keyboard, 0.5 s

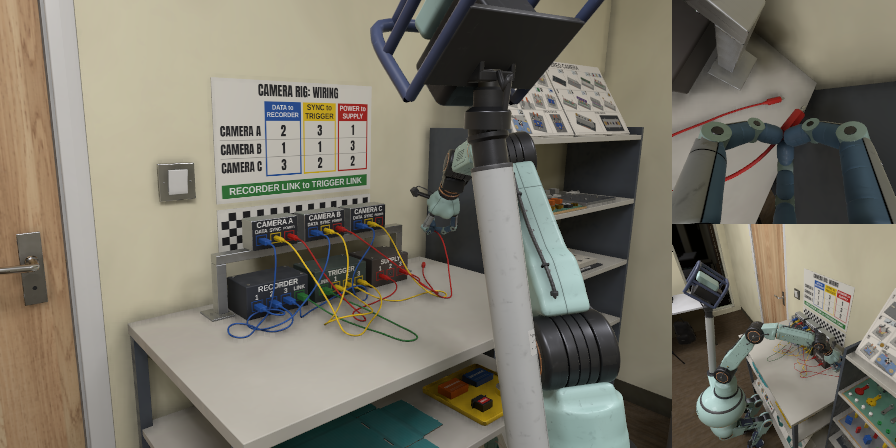R 291 318 1487, -15 83 54, 77 -24 59, 3, tips 0 -11 132, 8 4 129, -7 6 132. Base. Camera 1296, 0 20 98, 100 0 0

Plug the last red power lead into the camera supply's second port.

> a55 f5 s106 i3 q12 j2 x3 thumb 0 1 -1 index -2 -1 -1 middle 2 -1 -1
